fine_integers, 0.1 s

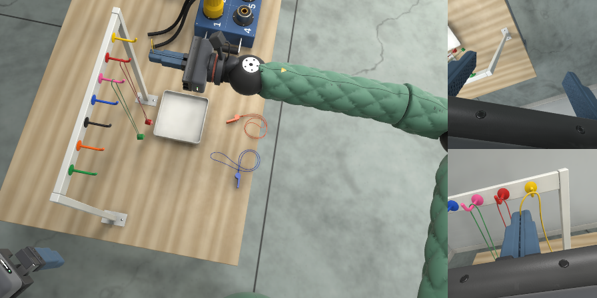R 890 -356 1248, 81 58 -1, 58 -81 0, 0. L 641 48 1462, 0 0 -100, 0 100 0, 110. Camera 528 -152 1926, 15 -24 -96, -69 -72 7
89040,-35646,124789,-18731,-6026,-18640,0,64078,4750,146195,20,-31395,-33,11000

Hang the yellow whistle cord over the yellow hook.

89336,-35782,124799,-18747,-6004,-18658,100,64027,4775,146226,19,-31405,-9,11000
